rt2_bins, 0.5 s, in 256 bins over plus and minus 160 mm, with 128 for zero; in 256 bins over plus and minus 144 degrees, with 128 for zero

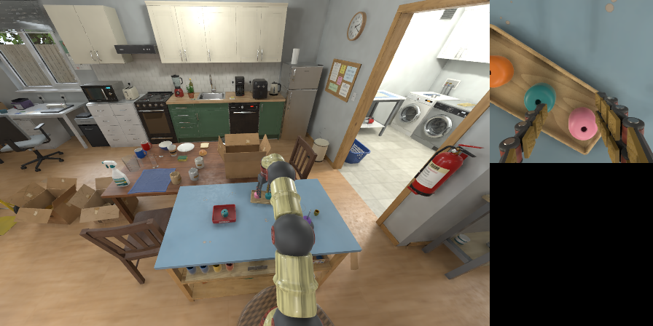R 678 -408 94, 0 2 -100, 5 100 2, 64. Base. Camera 55 140 999, 67 -42 -61, -53 -85 0

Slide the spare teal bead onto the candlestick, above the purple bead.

0 124 92 127 128 128 128 130 128 128 128
